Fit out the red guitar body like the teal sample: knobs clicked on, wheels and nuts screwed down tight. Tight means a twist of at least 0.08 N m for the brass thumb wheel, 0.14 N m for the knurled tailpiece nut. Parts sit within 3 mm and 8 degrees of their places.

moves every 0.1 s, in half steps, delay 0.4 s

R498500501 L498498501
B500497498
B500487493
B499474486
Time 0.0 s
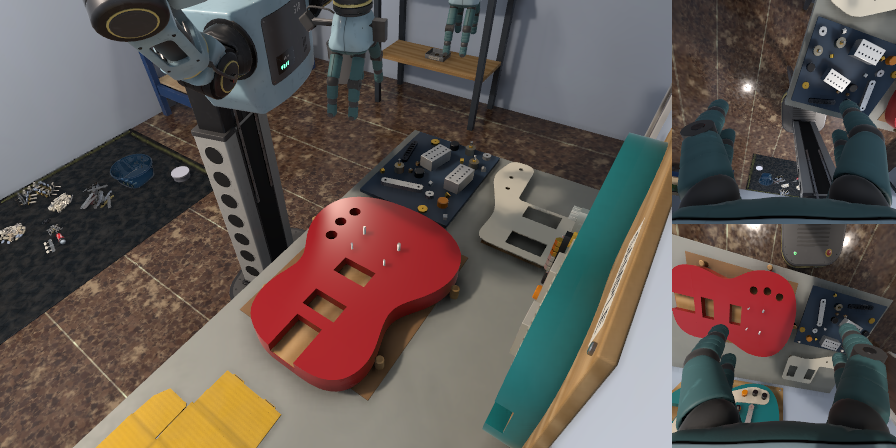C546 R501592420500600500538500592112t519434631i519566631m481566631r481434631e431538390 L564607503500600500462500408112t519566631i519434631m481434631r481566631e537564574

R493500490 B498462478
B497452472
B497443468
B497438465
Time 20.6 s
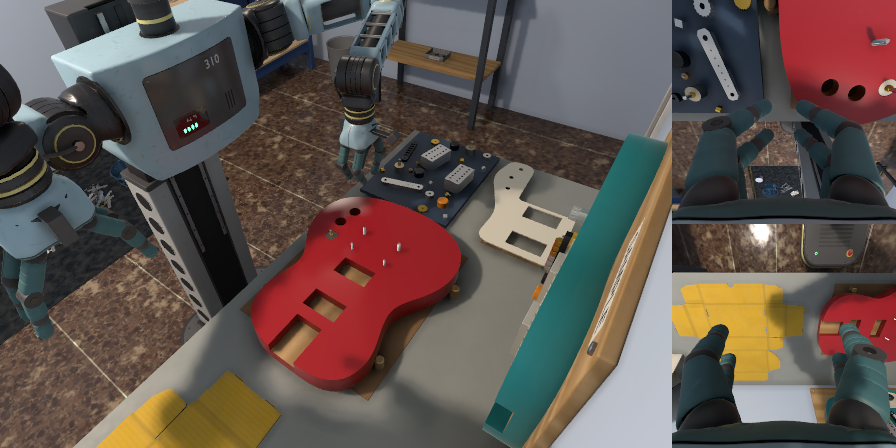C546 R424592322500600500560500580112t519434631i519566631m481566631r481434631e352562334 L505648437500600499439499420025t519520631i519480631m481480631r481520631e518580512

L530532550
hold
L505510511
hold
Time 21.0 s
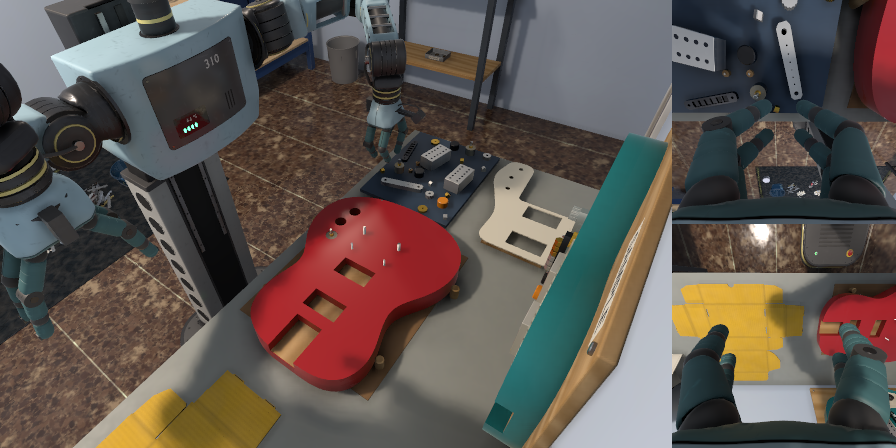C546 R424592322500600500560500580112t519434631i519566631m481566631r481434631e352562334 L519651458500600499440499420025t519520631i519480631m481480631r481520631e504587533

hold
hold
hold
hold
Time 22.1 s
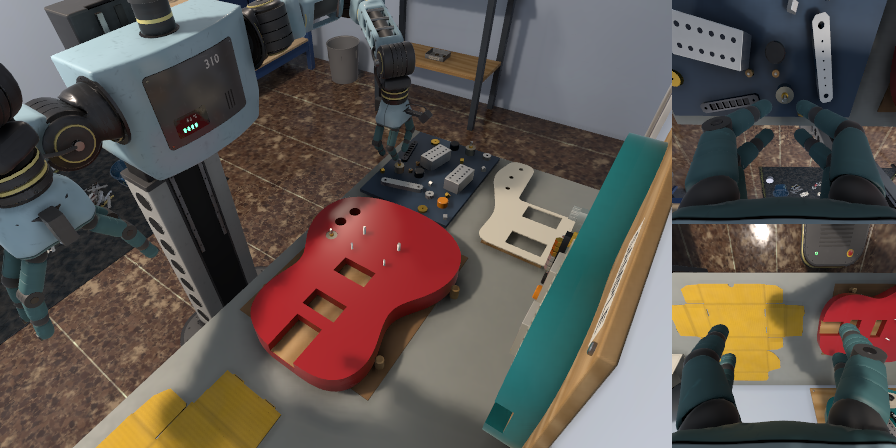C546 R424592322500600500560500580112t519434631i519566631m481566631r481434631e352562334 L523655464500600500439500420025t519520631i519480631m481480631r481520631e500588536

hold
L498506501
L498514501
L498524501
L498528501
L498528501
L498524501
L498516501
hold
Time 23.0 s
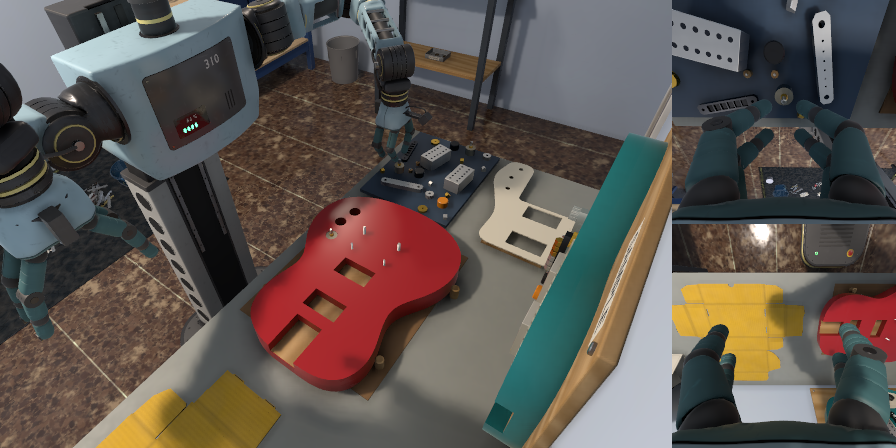C546 R424592322500600500560500580112t519434631i519566631m481566631r481434631e352562334 L522657464500600500440500420025t519520631i519480631m481480631r481520631e500588536

hold
hold
hold
Lt500495500i500506500m500504500r500495500
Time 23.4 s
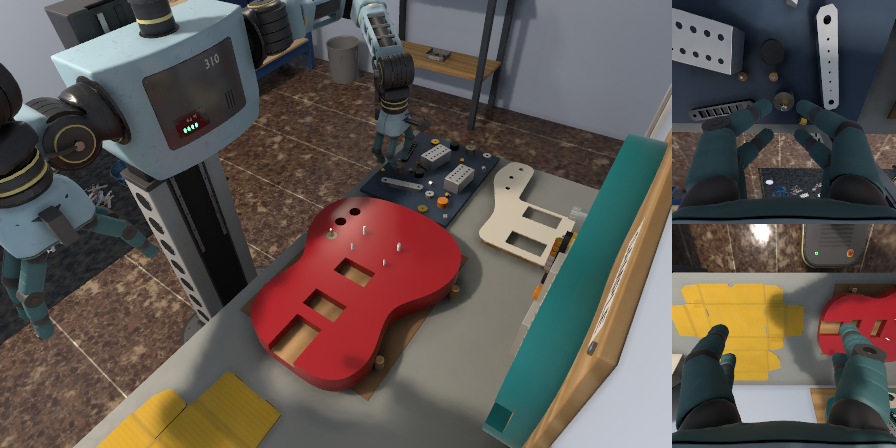C546 R424592322500600500560500580112t519434631i519566631m481566631r481434631e352562334 L522661464500600500440500420025t519520631i519480631m481480631r481520631e501588535

hold
Lt500495500i500506500m500504500r500495500
Lt500495500i500506500m500504500r500494500
Lt500495500i500506500m500504500r500495500
Lt500495500i500506500m500504500r500494500
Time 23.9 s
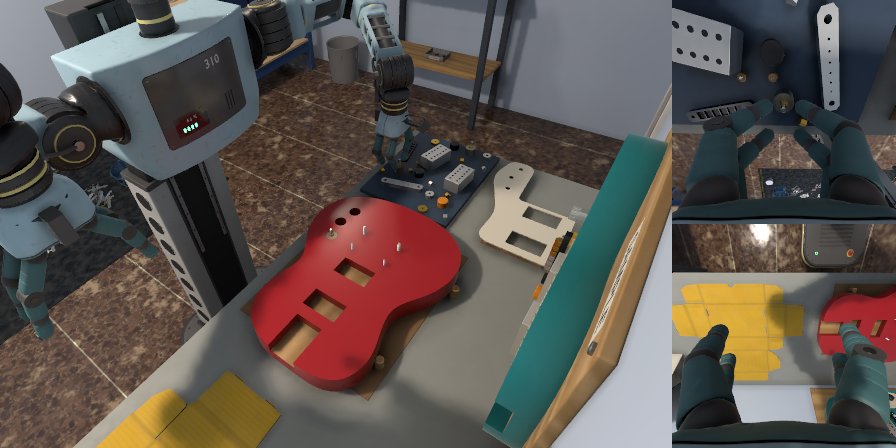C546 R424592322500600500560500580112t519434631i519566631m481566631r481434631e352562334 L522661464500600500439500420017t519517631i519483632m481483631r481517631e501588535

Lt500495500i500506500m500504500r500494500
Lt500495500i500506499m500504500r500494500
Lt500501500i500501499m500504500r500495500
Lt500501499m500504500
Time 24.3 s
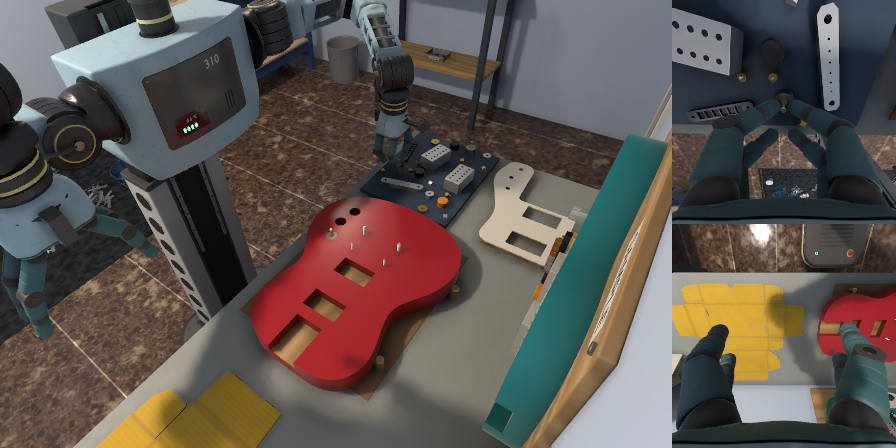C546 R424592322500600500560500580112t519434631i519566631m481566631r481434631e352562334 L522661464500600500439500420005t519511631i519490632m481487631r481511631e501588535

Lm500504500
Lm500505500
Lt500496499i500506498m500504498r500494497
Lt500493498i500511496m500508496r500489495
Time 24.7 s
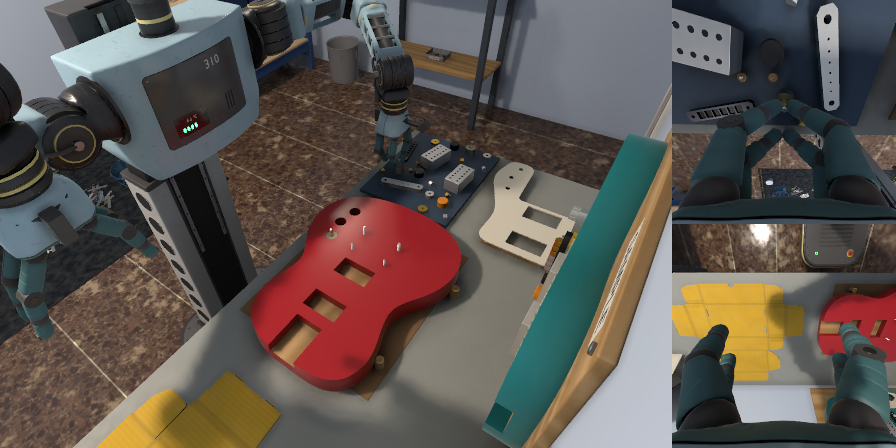C546 R424592322500600500560500580112t519434631i519566631m481566631r481434631e352562334 L522661464500600500439500420004t519511631i519490632m481491631r481506632e501588535

Lt500492497i500513494m500510494r500487493
Li500512495r500488494
hold
hold
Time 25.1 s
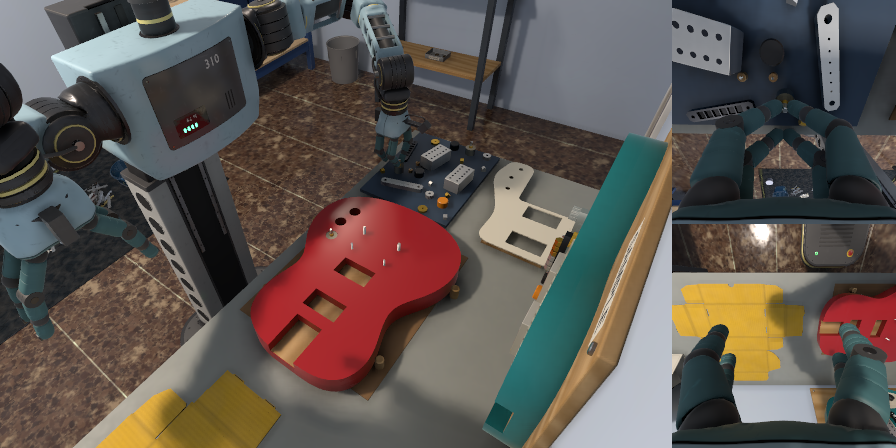C546 R424592322500600500560500580112t519434631i519566631m481566631r481434631e352562334 L522662464500600500439500420002t519510631i519492631m481493631r481505631e501588535

L500494500t500493497
L498484501
L493466494
L484448483
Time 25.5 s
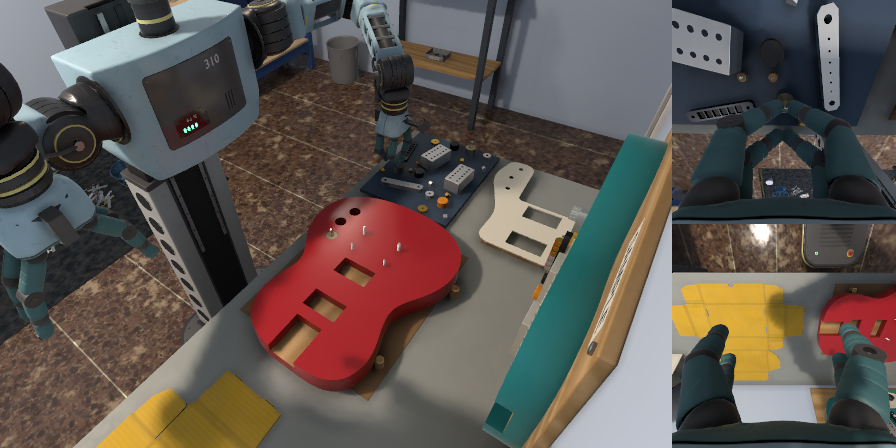C546 R424592322500600500560500580112t519434631i519566631m481566631r481434631e352562334 L522662464500600500439500420001t519509631i519492631m481493630r481504631e501588535

L465436456
L440434419e552474444
L416444386e582458405
L398456365e597448369
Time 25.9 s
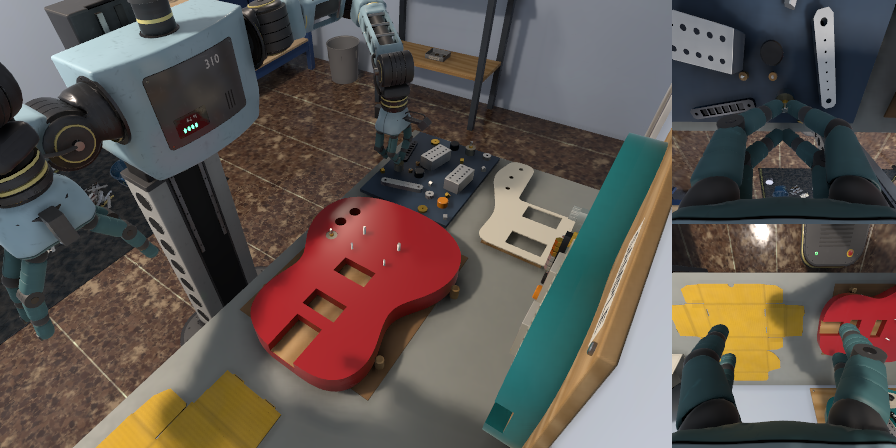C546 R424592322500600500560500580112t519434631i519566631m481566631r481434631e352562334 L522657463500600500439500420001t519509631i519492631m481493630r481504631e501588536

L390470355e595444337
L385482353e580448313
R496498502 L386494357e559462302
L392506365e536478310
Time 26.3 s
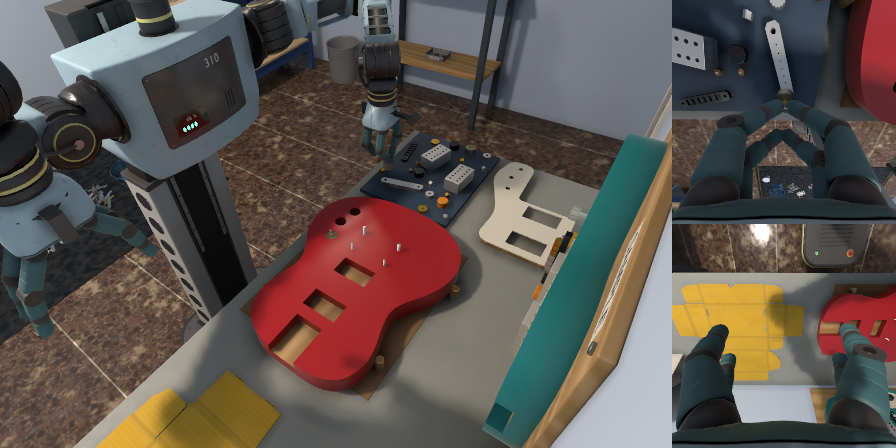C546 R424592322500600500560500580112t519434631i519566631m481566631r481434631e352562334 L513649451501600500439500420001t519509631i519492631m481493630r481504631e508585529

L409518386e516490340
L433526417
L458526450
hold
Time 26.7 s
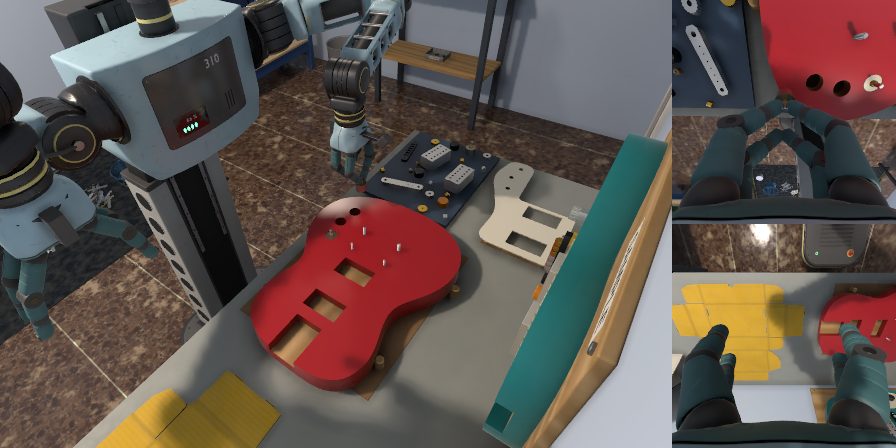C546 R424592322500600500560500580112t519434631i519566631m481566631r481434631e352562334 L496646428501600501439502420001t519509631i519492631m481493630r481504631e522577501

L491510493
L497504499496500502500
hold
hold
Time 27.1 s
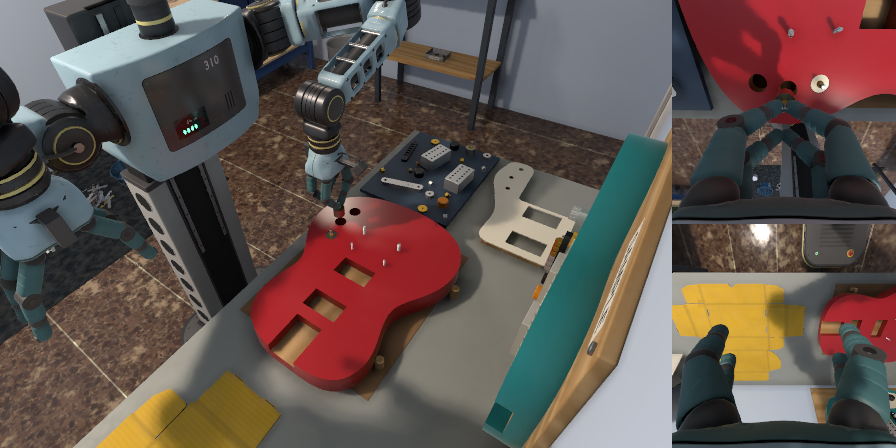C546 R423592322500600500560500580112t519434631i519566631m481566631r481434631e352562334 L485650414501600501440501420001t519509631i519492631m481493630r481504631e523576477

hold
hold
hold
L500498504
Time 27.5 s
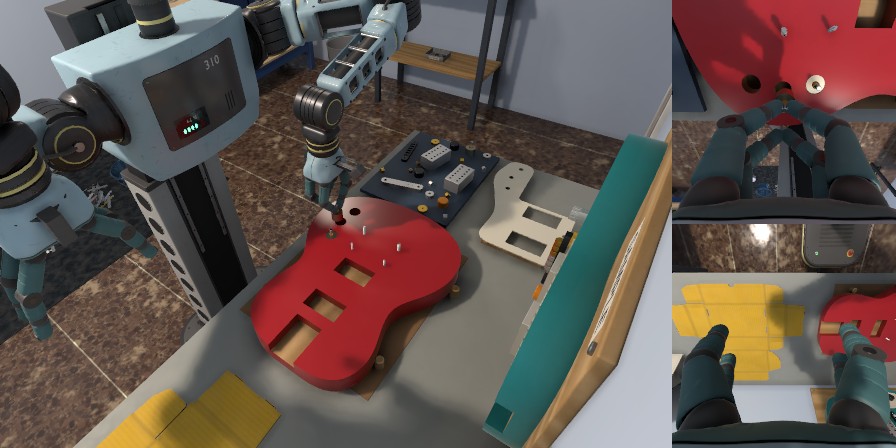C546 R424592322500600500560500580112t519434631i519566631m481566631r481434631e352562334 L485650413500600500440500420001t519509631i519492631m481493630r481504631e523576477

hold
hold
L502500504
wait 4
L499498503
hold
hold
L504502500
L508506499
L508508499
hold
L501504502
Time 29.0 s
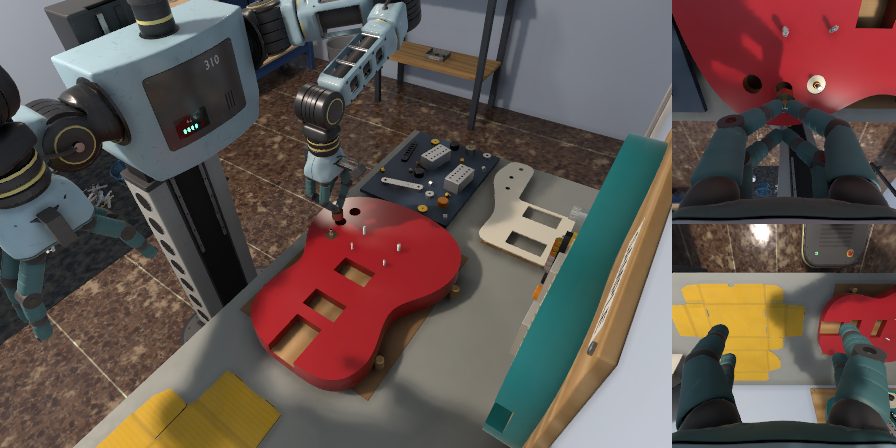C546 R424592322500600500560500580112t519434631i519566631m481566631r481434631e352562334 L485650414500600500439500420001t519509631i519492631m481493630r481504631e523576478

L501504502
L499506503
L499508503
L499508503
